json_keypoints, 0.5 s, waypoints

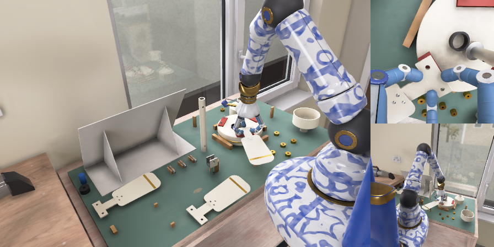R 486 -95 98, 9 -6 -99, 1 -100 6, 32, tips 0 -25 132, 21 12 133, -21 11 132. Base. Camera -172 625 733, 72 -47 -52, -58 -81 -8
{"arm": {"points": [475.3, -87.9, 217.7, 486.1, -69.6, 96.8, 486.6, -121.3, 100.1], "thumb": [0.0, -24.6, 132.5], "index": [20.9, 11.5, 132.6], "middle": [-20.6, 10.8, 132.3]}, "base": [0.0, 0.0, 0.000]}

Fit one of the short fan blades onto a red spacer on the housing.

{"arm": {"points": [477.1, -88.6, 206.4, 486.4, -77.0, 85.9, 486.8, -114.0, 88.0], "thumb": [0.0, -16.9, 127.8], "index": [8.8, 3.6, 125.5], "middle": [-9.1, 6.0, 125.7]}, "base": [0.1, 0.0, 0.000]}
